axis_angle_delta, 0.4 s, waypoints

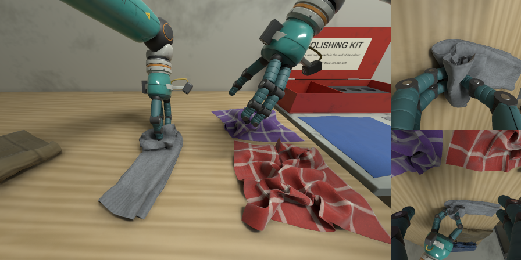R 483 -100 945, 0 50 -86, -100 -1 0, 125, tips 0 -72 145, 12 70 147, -12 70 146. L 500 90 848, -40 1 -91, -91 0 40, 14, tips 0 15 145, 12 -16 146, -12 -16 146. Base. Head 0 33. Camera 197 0 1055, 84 0 -54, 0 -100 0

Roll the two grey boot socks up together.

right gripper: 12.5; thumb: 0.0 0.0 0.0; index: 0.0 0.0 0.0; middle: 0.0 0.0 0.0
left position: -0.2 0.1 0.6; rotation: 0.00 -1.00 -0.04 8.0; gripper: 0.0; thumb: 0.0 -1.8 -0.8; index: 0.0 1.4 -0.6; middle: 0.0 1.5 -0.6
